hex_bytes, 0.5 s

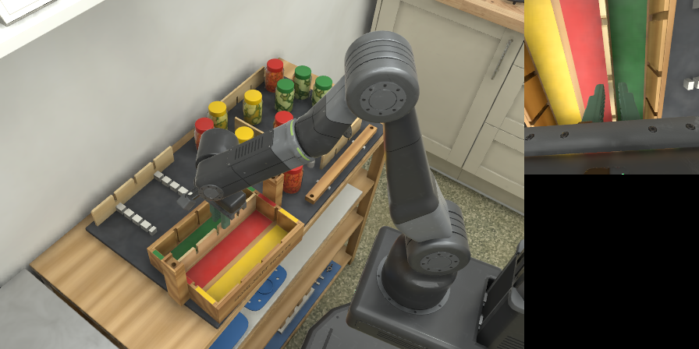R -65 964 676, -1 100 1, -76 -1 66, 18. Base. Camera 1056, 2 77 64, 100 -3 0

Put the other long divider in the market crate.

76EC655C37A780A7A7AC5800800800
